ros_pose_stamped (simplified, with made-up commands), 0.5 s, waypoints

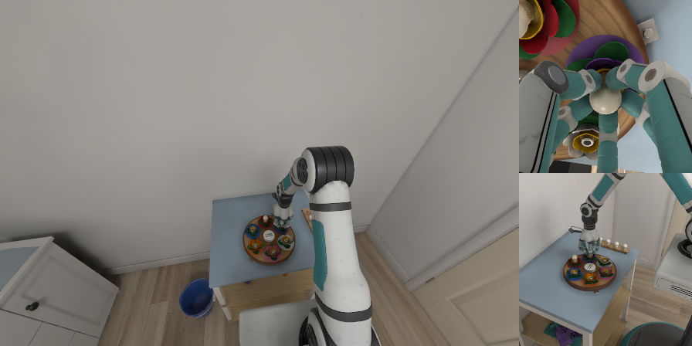R 569 -15 70, 0 0 -100, -59 -80 0, 23, tips 0 -19 146, 17 -9 146, 14 14 146, -9 18 146, -19 -4 146. Base. Camera 28 176 873, 77 -10 -63, -13 -99 0
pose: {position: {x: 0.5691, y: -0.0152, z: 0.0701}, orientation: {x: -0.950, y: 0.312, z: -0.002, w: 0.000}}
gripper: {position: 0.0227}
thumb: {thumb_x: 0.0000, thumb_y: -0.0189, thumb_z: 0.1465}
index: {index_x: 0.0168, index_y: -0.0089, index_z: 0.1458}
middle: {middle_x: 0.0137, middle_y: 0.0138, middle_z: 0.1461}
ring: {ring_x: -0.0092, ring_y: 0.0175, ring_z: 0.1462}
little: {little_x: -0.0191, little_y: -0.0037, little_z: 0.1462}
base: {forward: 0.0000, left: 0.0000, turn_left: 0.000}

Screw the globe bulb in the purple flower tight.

pose: {position: {x: 0.5688, y: -0.0163, z: 0.0706}, orientation: {x: -0.794, y: 0.608, z: -0.001, w: 0.001}}
gripper: {position: 0.0061}
thumb: {thumb_x: 0.0000, thumb_y: -0.0108, thumb_z: 0.1424}
index: {index_x: 0.0102, index_y: 0.0030, index_z: 0.1402}
middle: {middle_x: -0.0005, middle_y: 0.0100, middle_z: 0.1398}
ring: {ring_x: -0.0098, ring_y: 0.0024, ring_z: 0.1400}
little: {little_x: -0.0051, little_y: -0.0091, little_z: 0.1402}
base: {forward: 0.0000, left: 0.0001, turn_left: 0.000}
